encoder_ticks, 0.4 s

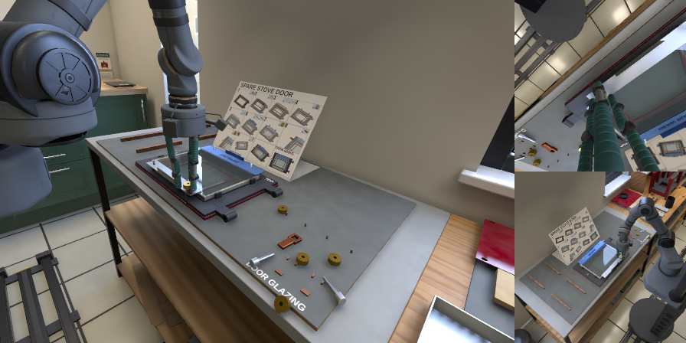R joints 46 -69 31 131 -6 21 -165, 432 0 65, 0 0 -100, -6 100 0, 32. Torso joints 787. Base. Camera 123 -526 385, 67 61 -43, 69 -72 7
2566,1266,2406,3535,1985,2284,169,32,787,0,0,2048

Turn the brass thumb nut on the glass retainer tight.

2559,1276,2405,3537,1986,2282,360,16,787,0,0,2048
